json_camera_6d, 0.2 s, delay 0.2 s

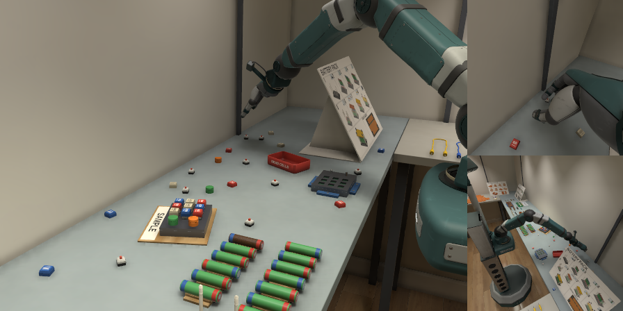R 37 -138 1406, -57 75 34, 15 -31 94, 16, tips 15 25 125, 15 69 126, 6 43 74. Base. Camera 426, 1 -95 -31
{"arm": {"position": [0.037, -0.138, 1.406], "rotation": [-0.808, -0.587, -0.059, 0.153, -0.306, 0.940], "gripper": 0.016, "thumb": [0.015, 0.025, 0.125], "index": [0.015, 0.069, 0.126], "middle": [0.006, 0.043, 0.074]}, "base": [0.000, 0.000, 0.000]}

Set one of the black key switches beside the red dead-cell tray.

{"arm": {"position": [0.037, -0.103, 1.418], "rotation": [-0.808, -0.586, -0.059, 0.154, -0.306, 0.939], "gripper": 0.016, "thumb": [0.015, 0.025, 0.125], "index": [0.015, 0.069, 0.126], "middle": [0.006, 0.043, 0.074]}, "base": [0.000, 0.000, 0.000]}
